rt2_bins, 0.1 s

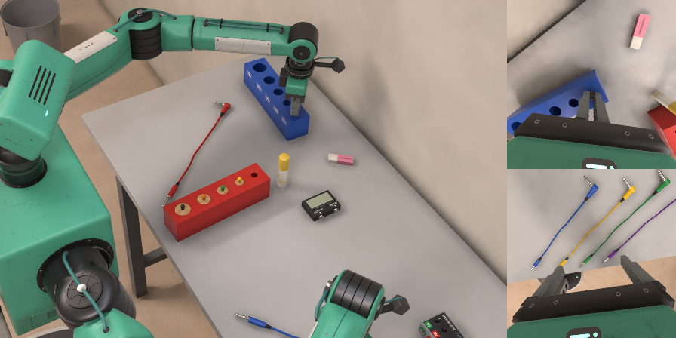R 425 -474 965, 0 0 -100, 0 -100 0, 110. L 755 191 880, -1 0 -100, -65 -76 0, 9. Base. Camera -81 -957 2205, 36 57 -74, 87 -50 4

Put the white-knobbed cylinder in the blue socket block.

0 128 128 128 128 128 128 0 128 128 128 127 128 128 191 128 128 128
